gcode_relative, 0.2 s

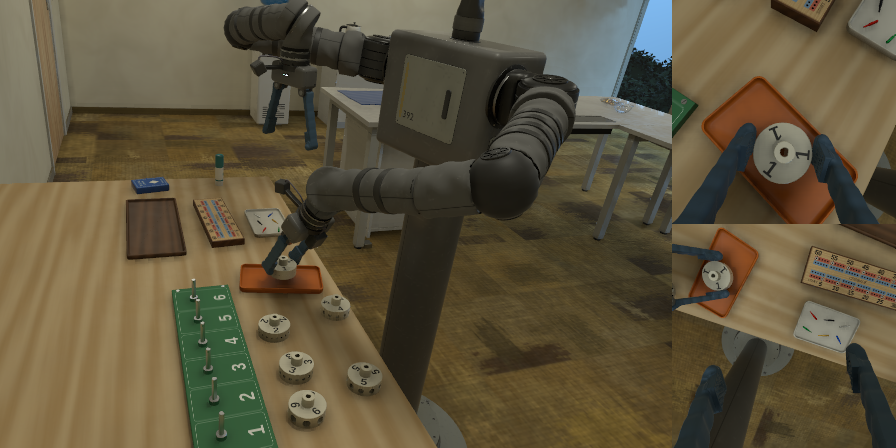R 347 -176 280, 0 0 -100, 20 -98 0, 124. L 440 -30 52, 6 -50 -86, -99 -12 0, 58. Camera 996 793 637, -58 -69 -44, -79 60 11

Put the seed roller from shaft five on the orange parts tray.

T2 G91 G1 X0.9 Y0.3 Z-11.3 A0.0 B0.0 C0.0 S48.5
